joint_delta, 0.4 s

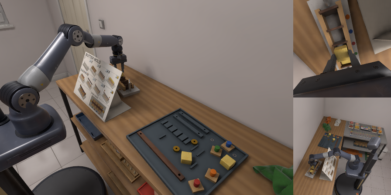R joints -16 64 39 0 77 -63, 672 175 105, 0 0 -100, -98 19 0, 41. Torso joints 575. Base. Camera 70 -800 649, 55 61 -57, 74 -67 0

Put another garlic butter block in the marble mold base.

R501499504500497499498 B500500500
